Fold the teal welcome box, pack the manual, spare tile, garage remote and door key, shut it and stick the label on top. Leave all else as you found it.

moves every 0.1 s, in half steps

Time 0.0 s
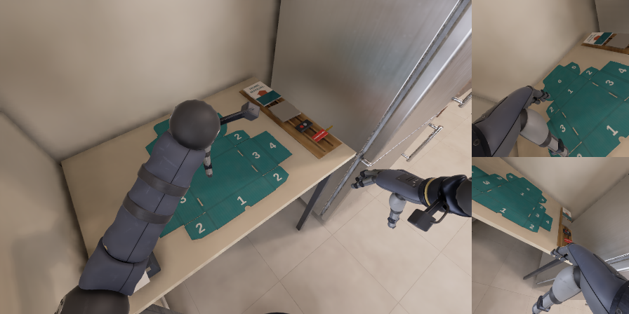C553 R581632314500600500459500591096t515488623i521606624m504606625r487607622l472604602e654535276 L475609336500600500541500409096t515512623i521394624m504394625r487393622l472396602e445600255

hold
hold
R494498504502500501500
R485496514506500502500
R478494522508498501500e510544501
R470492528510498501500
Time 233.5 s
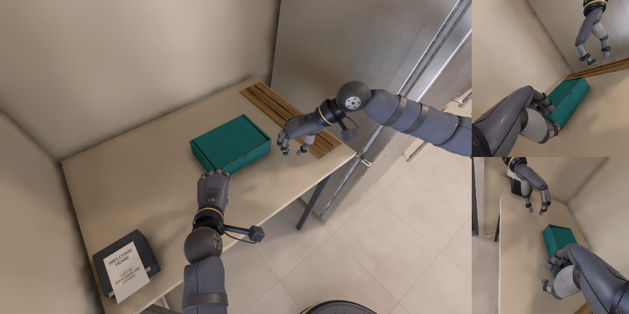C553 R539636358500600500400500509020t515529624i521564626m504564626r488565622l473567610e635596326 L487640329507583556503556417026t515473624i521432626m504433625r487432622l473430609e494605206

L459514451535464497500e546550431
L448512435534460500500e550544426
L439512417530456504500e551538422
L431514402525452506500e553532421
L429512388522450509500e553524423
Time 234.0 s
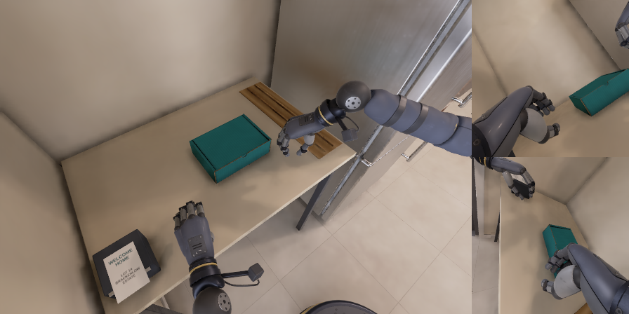C553 R539636358500600500400500509020t515529624i521564626m504564626r488565622l473567610e635596326 L472643312483566573527575439026t515473624i521432626m504433625r487432622l473430609e506616186

L428512378517448512500e552516424
L433508371515450513500
L442506369510454514500
L449502374506458515500
L458498385504462514500e536496449
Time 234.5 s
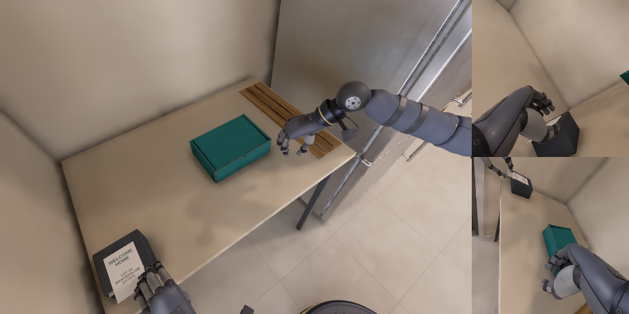C553 R539636358500600500400500509020t515529624i521564626m504564626r488565622l473567610e635596326 L452644274442552562539585466026t515473624i521432626m504433625r487432622l473430609e519618167

L467496401502468513500e527494456
L477496421499474510500e523494468
L485496443499482508500
L492498466501488504500
L496500486
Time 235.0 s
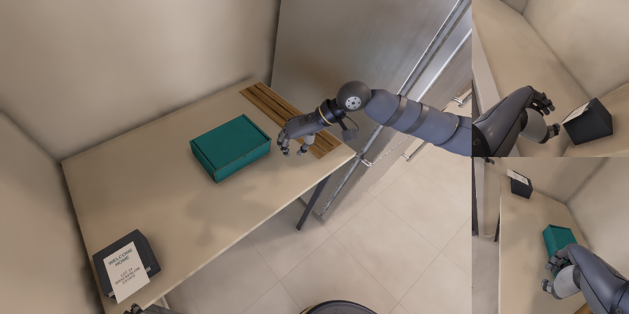C553 R539636358500600500400500509020t515529624i521564626m504564626r488565622l473567610e635596326 L447643257428547551539588473026t515473624i521432626m504433625r487432622l473430609e524616158

hold
hold
hold
Rt500502500i500496500m500497500r500498500l500497500 L487520519
Rt500505500i500494500m500494500r500495500l500494500 L472538539
Ri500493500 L467538548
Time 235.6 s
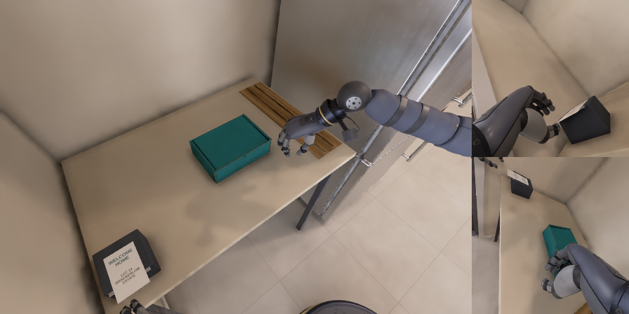C553 R539635358500600500400500509015t515531624i521561626m504562626r488563622l473564610e635596326 L444647261428547551539588474026t515473624i521432626m504433625r487432622l473430609e522618164

Rt500505500i500493499m500494499r500495500l500494500 L468526546
Rt500504500i500493500m500494500r500495500l500494500 L469512543
Rt500504500i500494500m500495500r500495500l500494500 L473502537
Rt500505500m500495500r500495500l500494500 L484498522
Rt500505500m500496500r500495500
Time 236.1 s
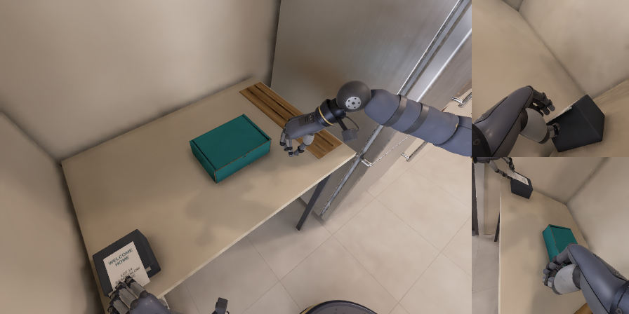C553 R539636358500600500400500509000t515538624i521551626m504553626r488555622l472555610e635596326 L436650271428547551539588473026t515473624i521432626m504433625r487432622l473430609e517620176

Rt500505500r500496500
Rt500505498i500497498m500498499
Rt501511496i499493497m500497498
Rt502515494i499491496m500496498
Rt501508497i499494498m500498499
